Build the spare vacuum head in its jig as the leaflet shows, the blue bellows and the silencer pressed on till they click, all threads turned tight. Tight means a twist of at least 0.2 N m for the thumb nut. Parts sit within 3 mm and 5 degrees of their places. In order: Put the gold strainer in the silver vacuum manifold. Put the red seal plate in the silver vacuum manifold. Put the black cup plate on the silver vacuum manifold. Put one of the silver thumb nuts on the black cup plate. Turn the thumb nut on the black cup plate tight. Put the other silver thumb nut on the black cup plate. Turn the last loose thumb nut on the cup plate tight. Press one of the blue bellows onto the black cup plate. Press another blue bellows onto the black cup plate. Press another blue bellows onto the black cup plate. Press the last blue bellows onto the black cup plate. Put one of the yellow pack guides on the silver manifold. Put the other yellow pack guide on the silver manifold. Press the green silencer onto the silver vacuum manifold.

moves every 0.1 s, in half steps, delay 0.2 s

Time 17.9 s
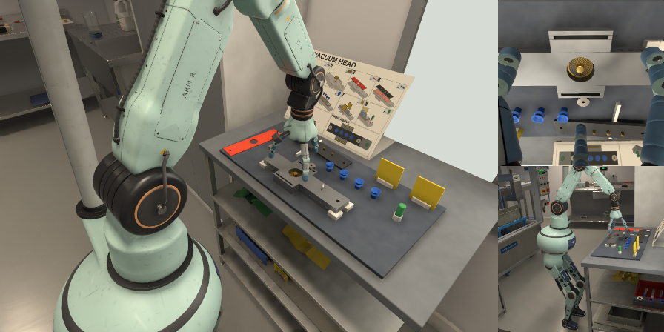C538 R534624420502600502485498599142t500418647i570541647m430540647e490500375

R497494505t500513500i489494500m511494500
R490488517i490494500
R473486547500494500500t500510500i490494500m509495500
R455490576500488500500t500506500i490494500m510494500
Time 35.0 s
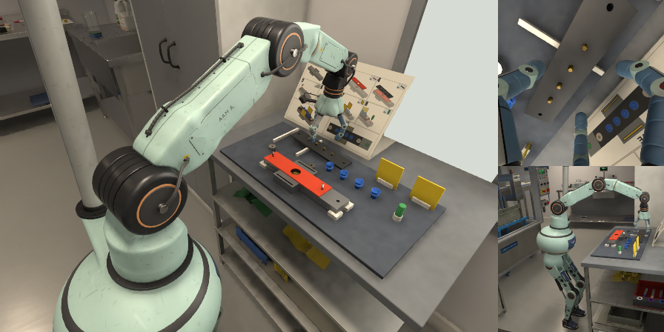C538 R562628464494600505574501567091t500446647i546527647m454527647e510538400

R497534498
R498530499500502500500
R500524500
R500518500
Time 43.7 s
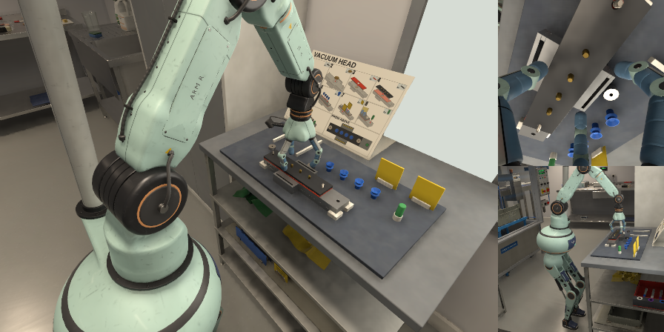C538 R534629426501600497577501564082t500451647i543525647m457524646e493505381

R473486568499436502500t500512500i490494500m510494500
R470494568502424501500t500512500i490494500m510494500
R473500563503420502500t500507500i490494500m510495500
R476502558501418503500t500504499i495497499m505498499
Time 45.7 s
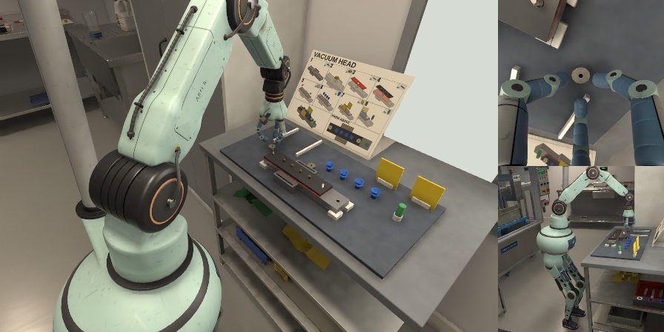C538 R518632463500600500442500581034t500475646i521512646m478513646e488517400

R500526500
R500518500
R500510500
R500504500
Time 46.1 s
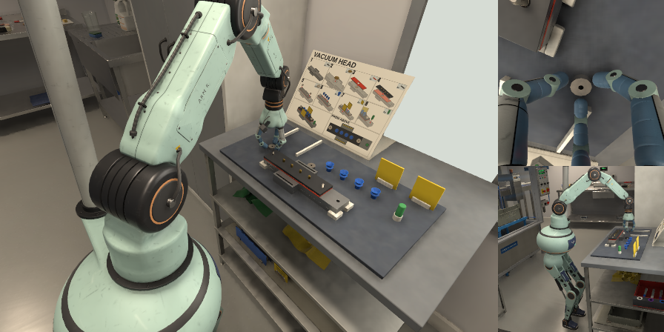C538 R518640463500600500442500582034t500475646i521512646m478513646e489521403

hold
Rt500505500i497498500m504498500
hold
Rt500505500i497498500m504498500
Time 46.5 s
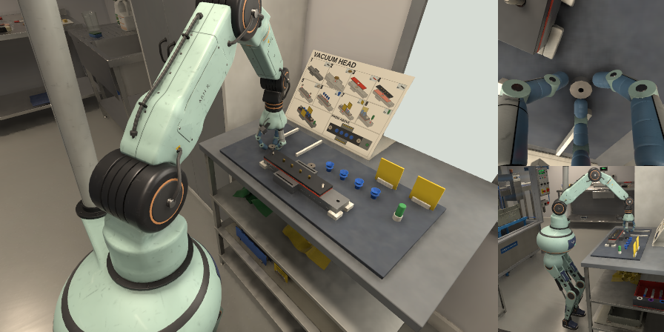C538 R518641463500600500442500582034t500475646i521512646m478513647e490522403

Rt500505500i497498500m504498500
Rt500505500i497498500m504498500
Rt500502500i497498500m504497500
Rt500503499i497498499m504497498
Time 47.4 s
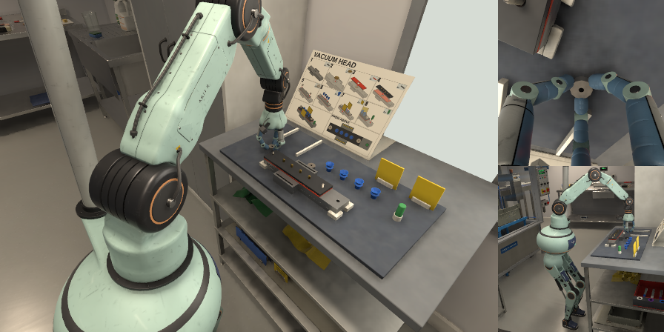C538 R518640463500600500442500582021t500482647i517509646m484510646e490522403

Rt500512494i486491492m515490491
Ri487491493m514490492
hold
hold
R500496500
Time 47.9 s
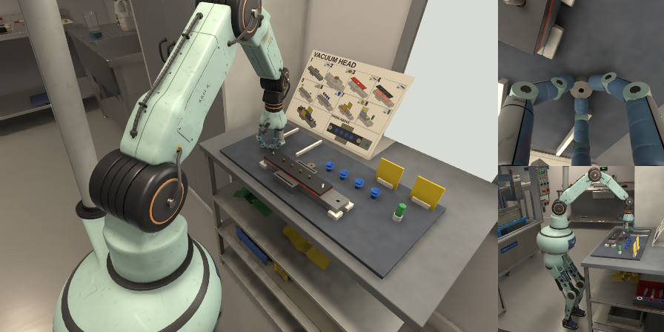C538 R518641463500600500442500582020t500483646i516510646m485510646e490522403

R500490500
R500482500
R499476497500496500500
R499468486500480500500
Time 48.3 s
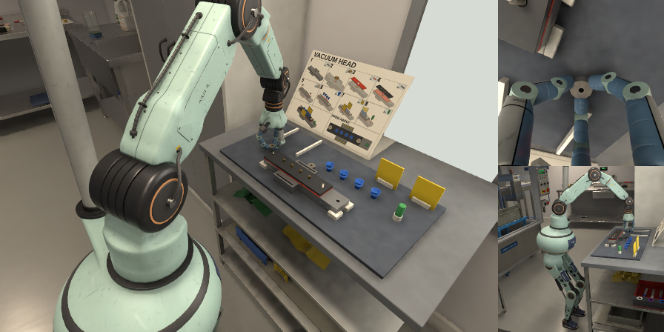C538 R518640463500600500442500582020t500482646i516509646m484509646e489521403

R499462474500460500500
R499462465500438500500
R499468461500420500500t500514493i484490491m517489490
R499472461500414500500t500516492i482488489m519488488
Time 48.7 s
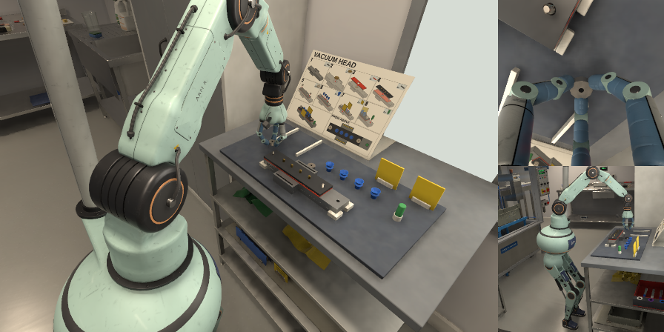C538 R518633460501600501430500572020t500482646i516509646m484509646e488516399

R499474461500410500500t500518491i480487487m521487486
R499478458500410500500
R497482457498414499500m520487487
R498488455498420499500
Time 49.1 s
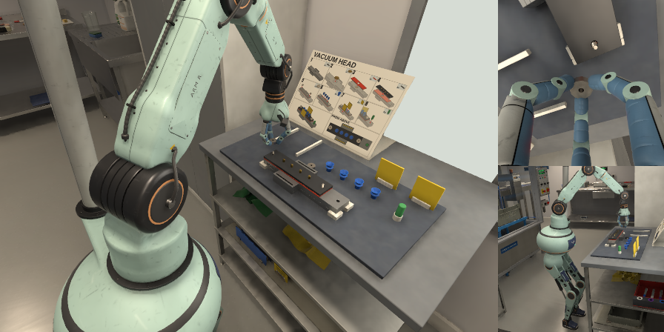C538 R518627452500600501401500517020t500482646i516509646m485509646e486509392

R499494458500432500500
R500504472500454500500
R499510486498474499500
R500510496498488499500t500515492i483489490m516488490
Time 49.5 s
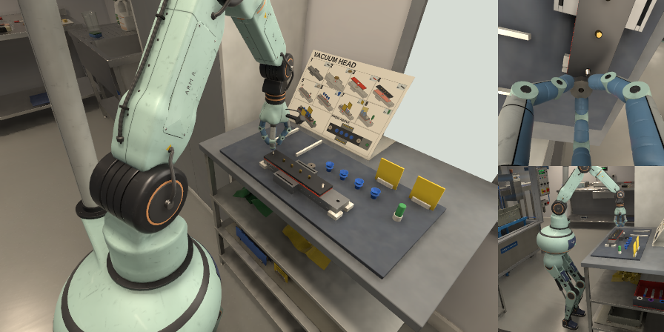C538 R517624442500600502409501459019t500482646i516509645m485510646e485504385

Rt500512494i487491492m513489492
R500500500
Rt500513494
R500500500i487492493m513491493
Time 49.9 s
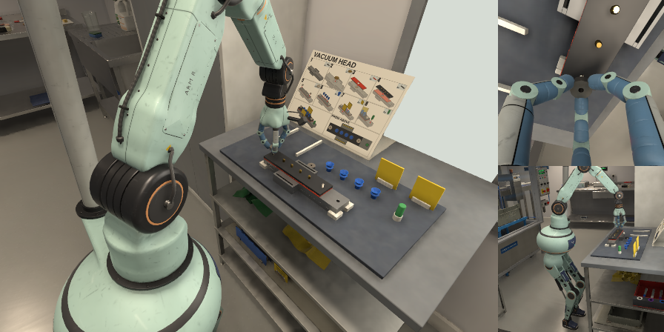C538 R517626441501600501415501448020t500482646i516509645m485509646e485504385

R500504500
R498506499501500498500
R498508499
R498508499
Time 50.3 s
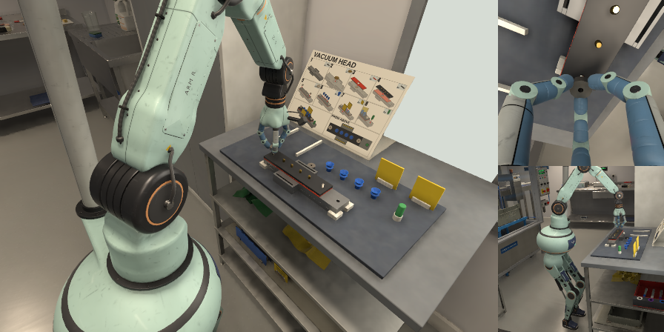C538 R517626441501600501414501448020t500482646i516509645m484509646e485504385

R500510500
R502508501
hold
R500500500
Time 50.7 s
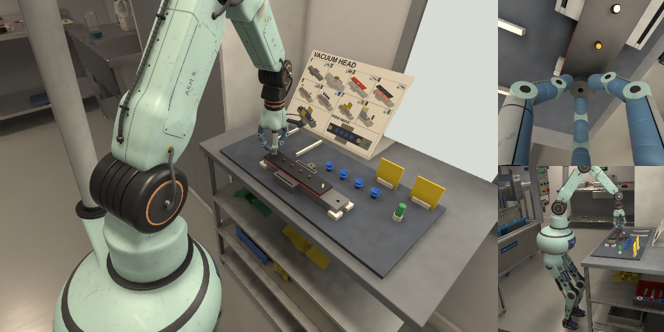C538 R517628440501600501414502448020t500482646i516509645m484509646e485504386

hold
hold
R500504500i488490493
R500506500
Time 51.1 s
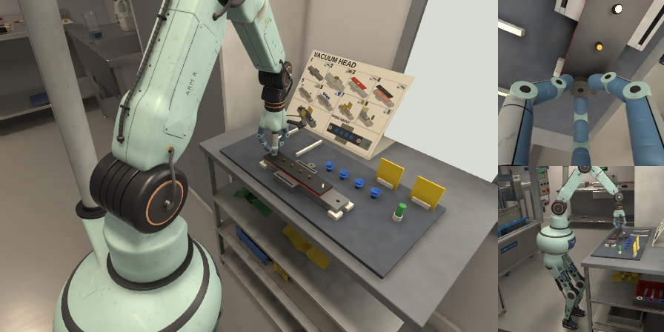C538 R517628440502600501414502448020t500482646i516509645m484509646e485505386

R500506500
R500504500500504500500
R500502500500532500500
R500502500502564501500t500514493i486490492m515489491
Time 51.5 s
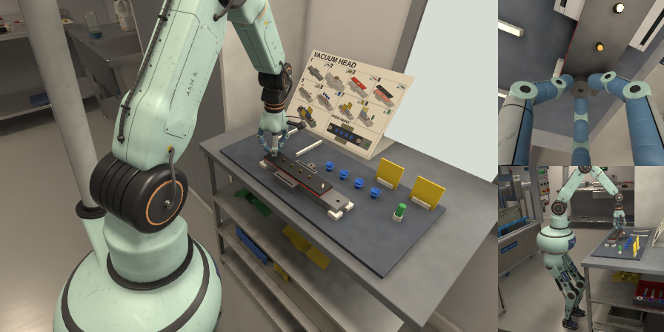C538 R517629441502600501414502449020t500482646i516508645m484509646e486505386

R501502498501590503500t500516492i484490491m516488490
R503502499501606503500t500518491i481489489m518487488
R501502498499612502500t500519490i480488488m519486487
R501502498499612502500t500518491
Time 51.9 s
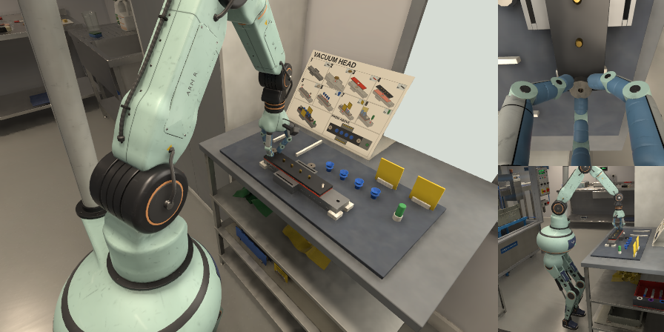C538 R517629441501600502400501498020t500482646i516508645m484509646e486505386

R501502498499612502500
R501502498501612503500
R501502498501614503500
R500502500499612502500
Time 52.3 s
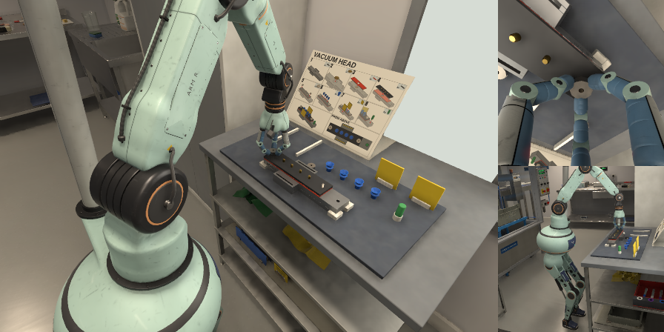C538 R517629441501600501432500573020t500482646i516508645m485509646e486505387

R498502499499612502500
R498502499500612500500
R498502499500612500500
R498502499500614500500
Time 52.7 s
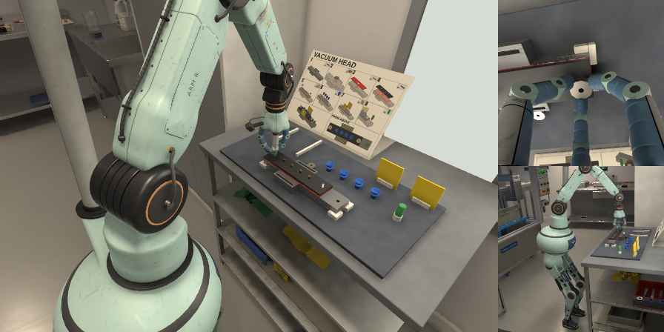C538 R517629440500600501510499600020t500483646i516508645m485509646e486506387

R500502500500612500500
R500502500500612500500
R498502499502612501500
R498502499502612501500
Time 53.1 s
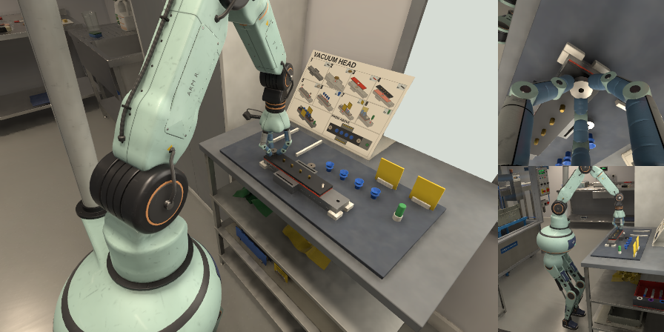C538 R517630440500600500581500558020t500482646i516508645m485509646e486506387

R500502500500612500500
R500502500500612500500
R500502500500614500500
R500502500500614500500
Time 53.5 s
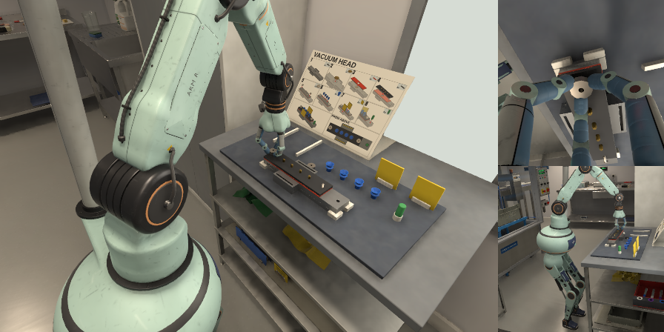C538 R517630440500600500598500479020t500482646i517508645m485509646e486505387

R499502502500614500500
R500500500500612500500
R500500500500612500500
R500502500500610500500
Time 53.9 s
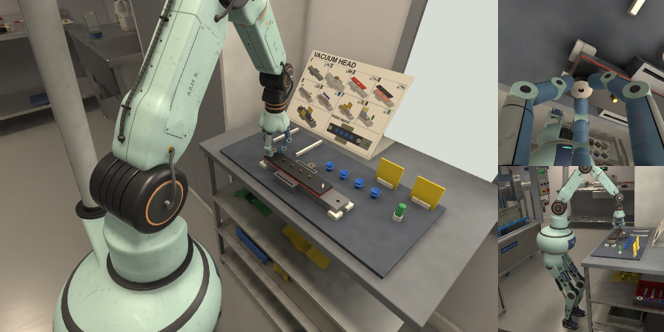C538 R517630440500600501549500413020t500482646i517508645m485509646e486505387

R500502500500592500500
R502502501500572500500t500514494i485491492m514490492
R502502501500540500500t500505498i495497498m505496498
R500502500500514500500t500499500i501500500m499500500
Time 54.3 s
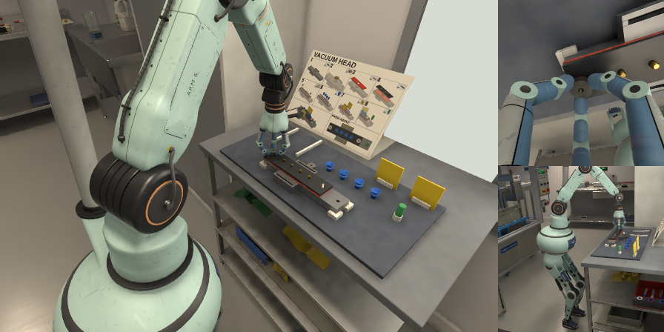C538 R517630440500600501478501403020t500482646i516508645m485509646e486505387

Rt500497500i503501500m498501500
Rt500496500i504502500m496502500
hold
Rt500497500i501501500
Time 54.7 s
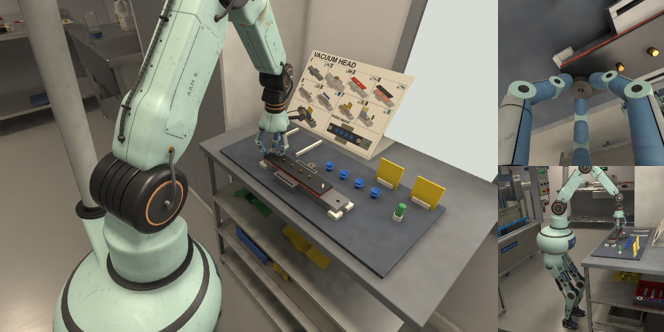C538 R517630440500600501466501406025t500479646i519509646m483510646e486505387

Ri501501500m498501500
Rt500498500i501502500
Ri501502501
Rm499501500
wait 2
R500498500500466500500
R500498500500430500500
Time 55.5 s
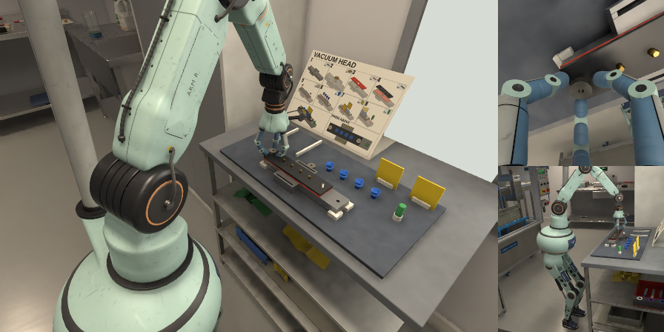C538 R517630440500600501466501406033t500475646i522512647m479512646e486506387

R501500498500404500500
R501500498500390500500
R500500500500384500500
R502500501500382500500
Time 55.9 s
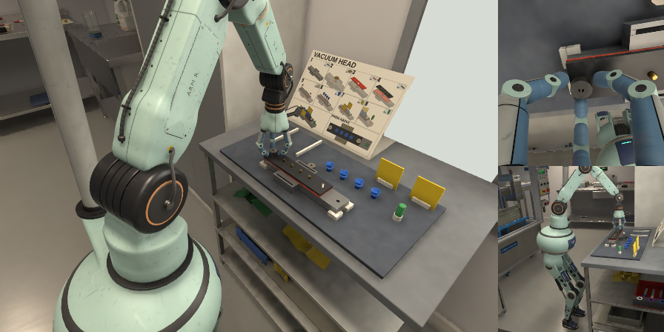C538 R517630440500600501510501401034t500475646i522512647m479513646e486505387

R500500500500380500500
R500500500500382500500
R500500500500382500500
R500500500500384500500
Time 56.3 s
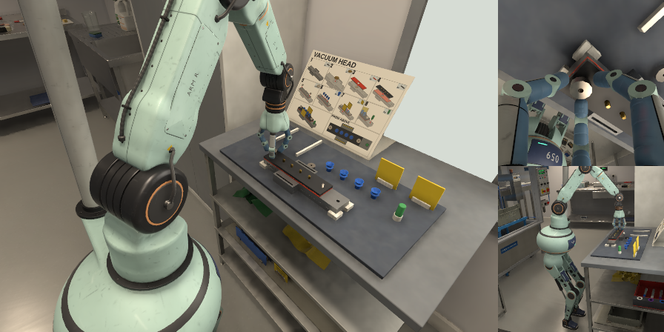C538 R517630440500600500583500445034t500475646i522512647m479513646e486506387

R500500500500382500500
R500500500500384500500
R500500500500382500500
R500500500500384500500
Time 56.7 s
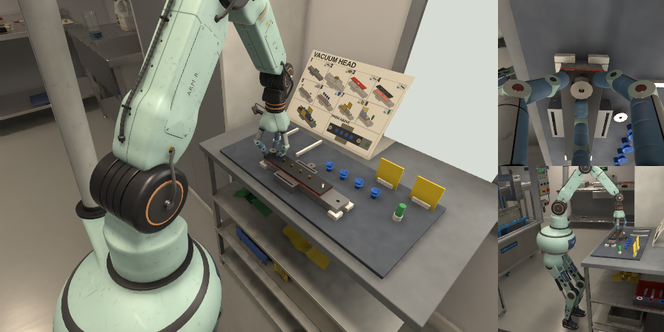C538 R517630440500600500596500529034t500475646i522512647m479513646e486506387

R502500501500382500500
R502500501500380500500
R500500500500380500500
R500500500500382500500
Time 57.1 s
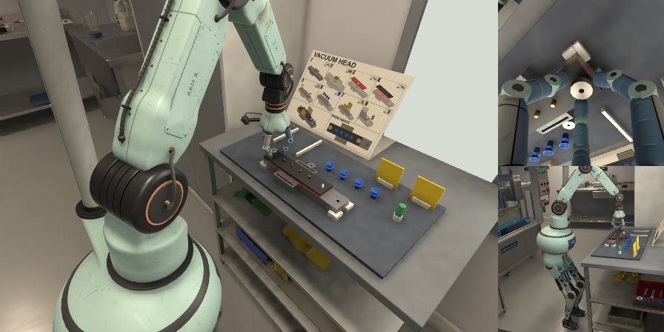C538 R517630440500600500549500587034t500475646i522512647m479513646e486506387

R500498500500384500500
R500498500500382500500
R500500500500382500500
R500500500501382498500
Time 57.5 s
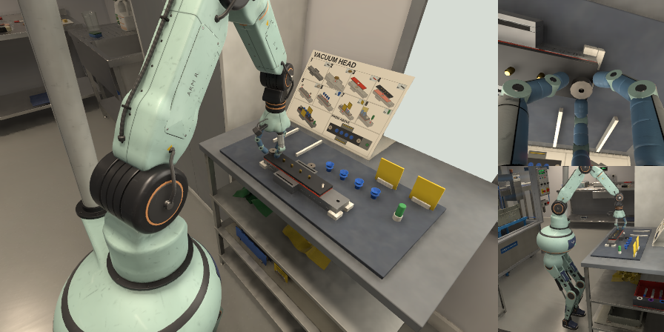C538 R517629440500600501453500588034t500475646i522512647m479513646e486506387

R500500500501384498500
R498500499500380500500
R500500500500382500500
R500500500500386500500t500505500i495497500m503498500
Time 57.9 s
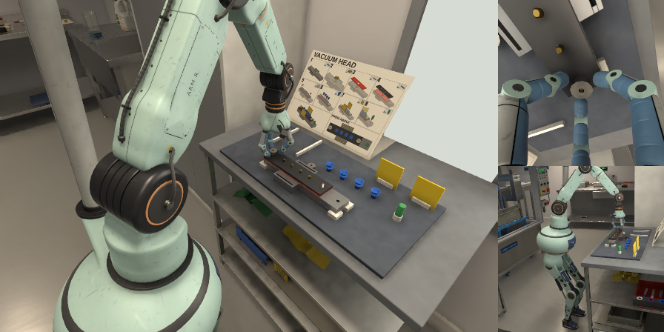C538 R517629440500600501402500520034t500475646i522512647m479513646e486505387

R500500500500402500500
R500500500500426500500t500505500m503498500
R500500500501458498500t500505500i495497500m504498500
Rt500502500i495497500m504498500
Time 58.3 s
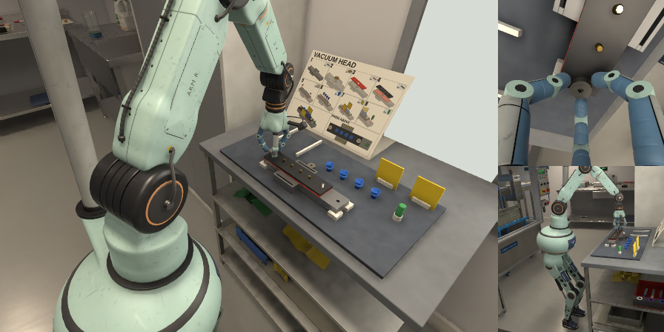C538 R517629440500600500419500442028t500479646i519511647m480511646e486505387

R500500500500498500500t500499500i499500500
Rt500504498i494497497m504498498
Rt500512495i486492492m512493494
R500500500500506500500t500515493i482490489m516491491
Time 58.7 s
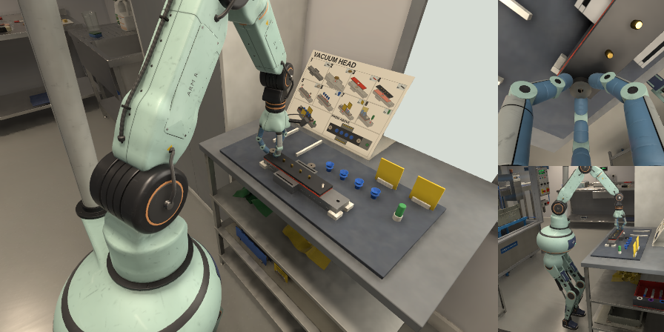C538 R517629440500600501431501428023t500480647i516509648m483510647e486505387

R500500500500534500500t500514494i483490490
R497498501500568500500t500513494
R497498501500596500500
R500498500500610500500i482491490m515489491
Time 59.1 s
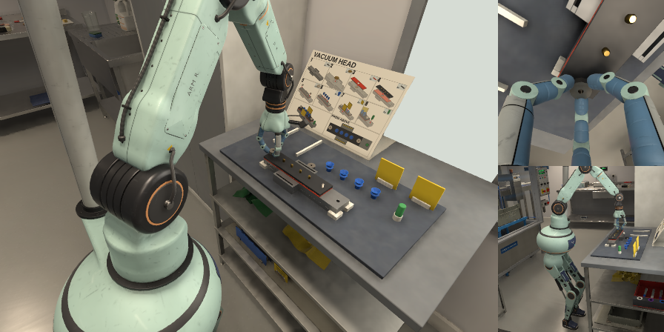C538 R517629440500600501424501435020t500482646i515508646m484510646e486505387

R500498500500618500500t500515492i479491488m517488489
R499498502500618500500t500517492i477490487m519487488
R499498502502616501500t500518491i477489486m520486487
R499498502502618501500
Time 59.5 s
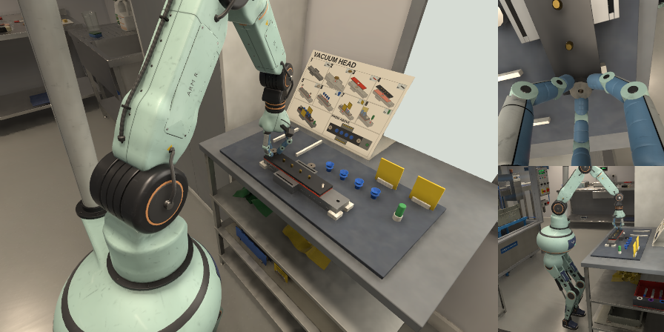C538 R517629440501600501402500519019t500482646i516508646m484510646e486505387

R499498502499618502500
R501498503499618502500
R502498501500618500500
R502498501500616500500
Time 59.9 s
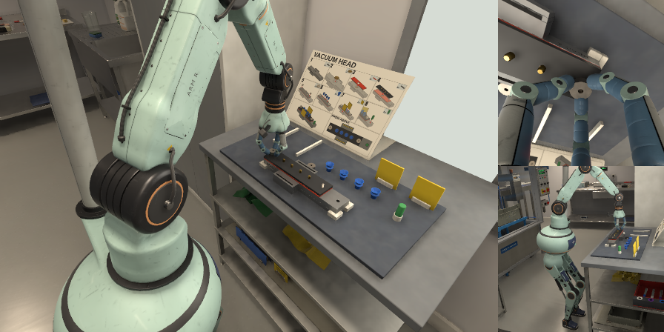C538 R517630440500600500452500588019t500483646i515508646m484509646e486505387

R502498501500618500500
R502498501502618501500
R501498498502618501500
R501498498500618500500
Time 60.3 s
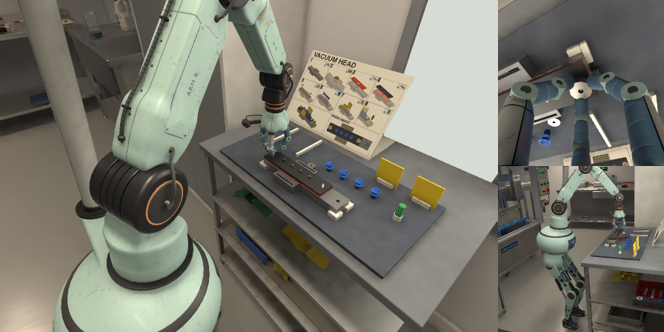C538 R517630441500600500537500593019t500483646i515508646m484510646e486506387

R501498498500618500500
R501498498500618500500i476490486
R501498498500618500500
R501498498500618500500
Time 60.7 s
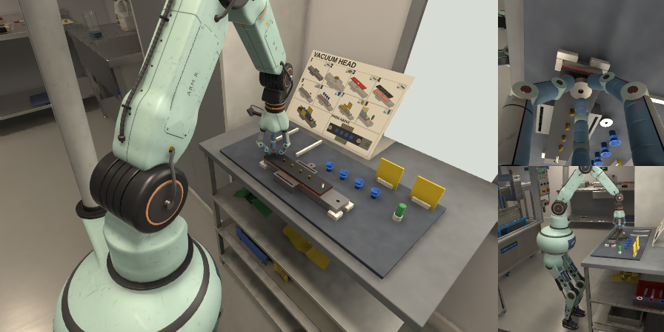C538 R517630441500600501595499530019t500483646i515508646m484510646e486505387

R501498498500618500500
R499498497500618500500
R499498497500620500500
R499498497502618501500
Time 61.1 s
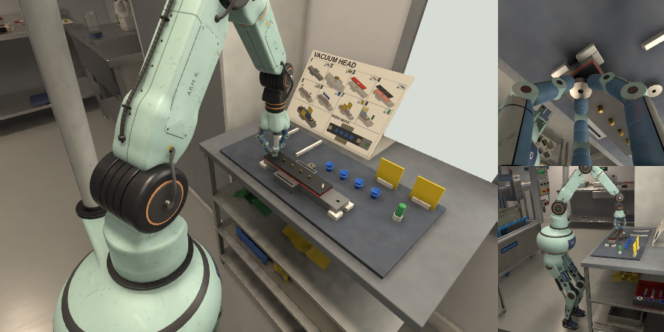C538 R517630441500600501584500446019t500483646i515508646m484509646e486506387

R499498497502618501500m520485486
R499498497499614502500
R498498499499598502500
R498498499500576500500t500513494i482492491m516489491
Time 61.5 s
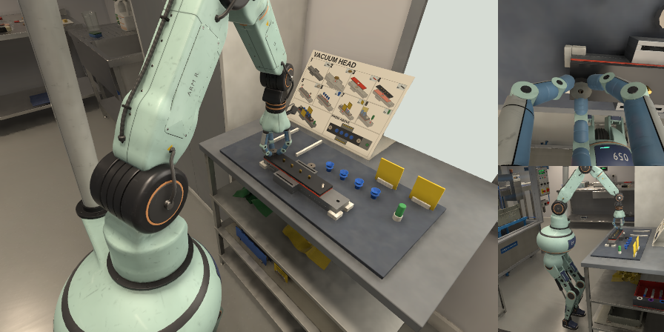C538 R517630441500600501512501401019t500483646i515508646m484509646e486505387

R498498499500542500500t500504498i494497497m506496497
R498498499500514500500t500499500i501500500m499501500
Rt500497500i502502500m497502500
Rt500496500i504503500m496502500
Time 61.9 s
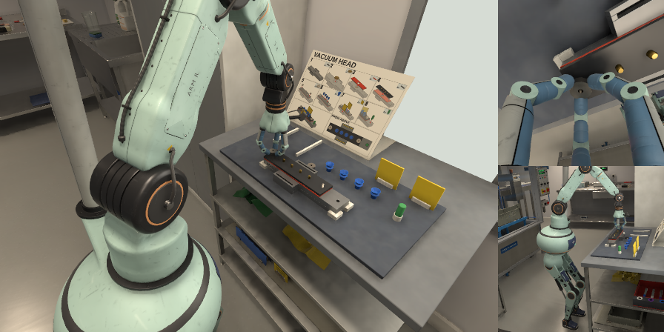C538 R517630440500600501466501406021t500482646i516508647m484510646e486505387

Rt500495500i505504500m495503500
Rm497501501
hold
R500500500500494500500
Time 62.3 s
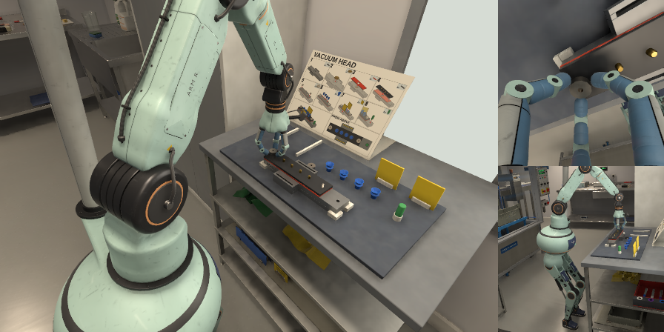C538 R517629440500600501466501406031t500477647i520512647m479512646e486505387

R500500500500466500500
R500500500500432500500
R500500500498406499500
R500500500500392500500
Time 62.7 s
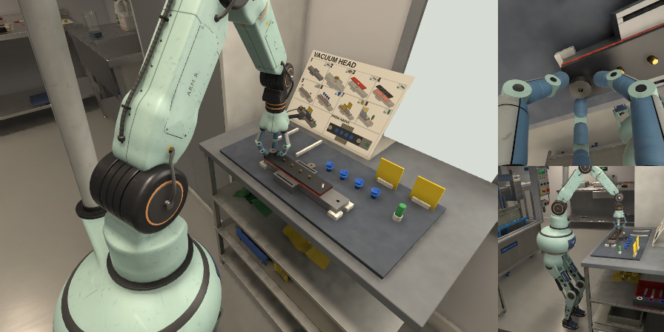C538 R517629440500600501484501401034t500475647i522513647m478512647e486505387

R500500500500384500500
R500500500501380498500
R500500500500382500500
R500500500500384500500
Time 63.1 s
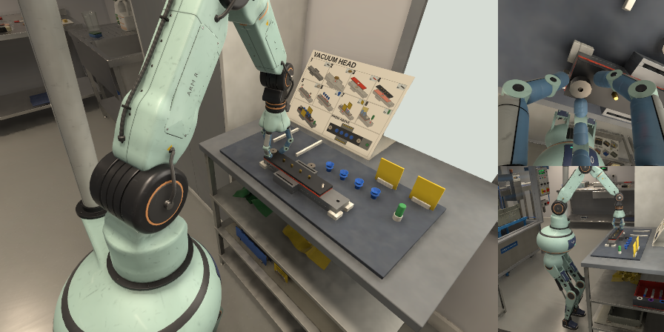C538 R517629440500600501561500421034t500475647i522513647m478512647e486505387

R502502501500382500500
R500500500500382500500
R500500500500382500500
R500500500500382500500
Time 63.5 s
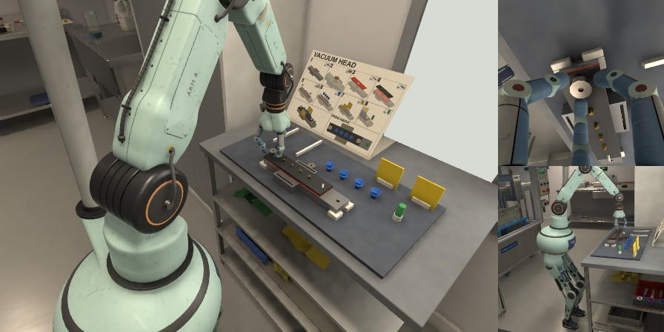C538 R517630440500600501599500485034t500475647i522513647m478512647e486505387

R500500500500382500500
R500500500500382500500
R500500500500380500500
R500500500500380500500
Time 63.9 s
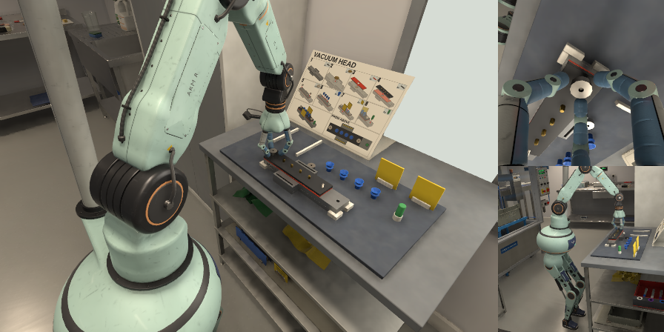C538 R517629440500600501567499574034t500475647i522513647m478512647e486505387

R500500500500384500500
R500500500501382498500
R500500500501380498500
R500500500500382500500
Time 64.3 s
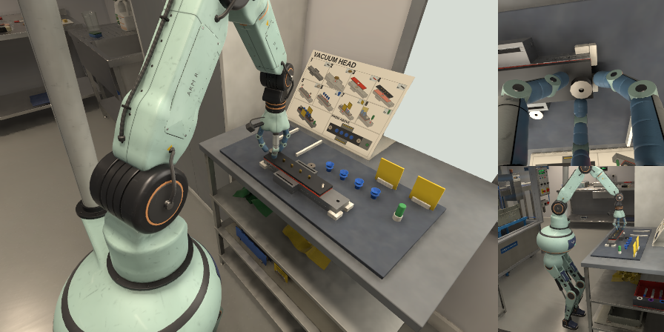C538 R517629440500600501485499599034t500475647i522513647m478512647e486505387

R500500500500382500500
R500500500500382500500
R500500500499382497500
R500500500501382498500
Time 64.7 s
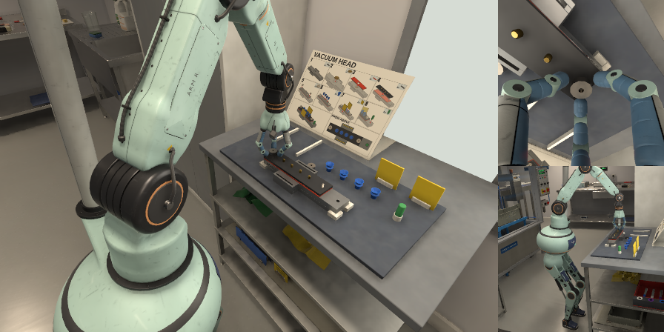C538 R517630440500600501420499560034t500475647i522513647m478512647e486505387

R500500500500382500500
R500500500500384500500t500505500i495497500m506497500
R500500500500402500500
R500500500501426498500t500505500i495497500
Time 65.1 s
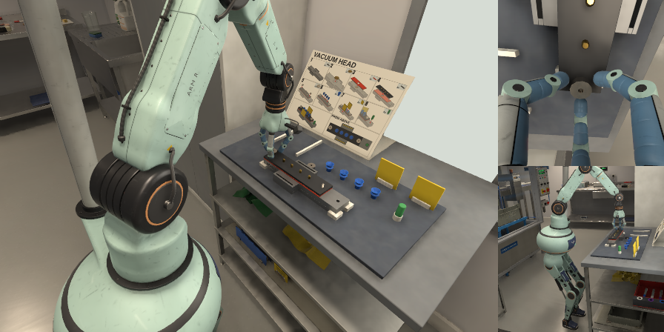C538 R517629440500600501406500465034t500475647i522513647m478512647e486505387

R500500500501460498500t500505500i495497499m506497499
R500500500500486500500t500505500i495497500m502500499
Rt500501499i498499499m504499498
Rt500507496i490494495m512494494
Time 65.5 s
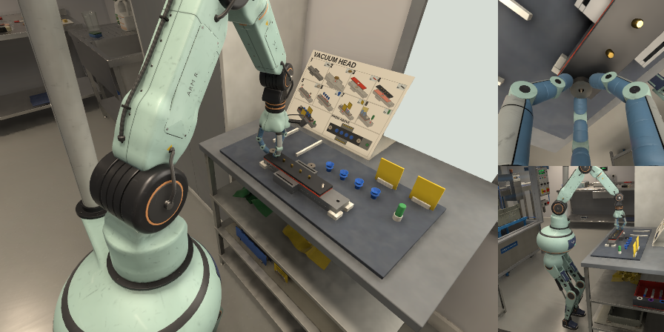C538 R517629441500600501431501428023t500481647i517510647m483509648e486505387

R498500499500506500500t500513493i483490490m519490490
R498500499500534500500
R500500500500568500500
R501500498500594500500m517492491
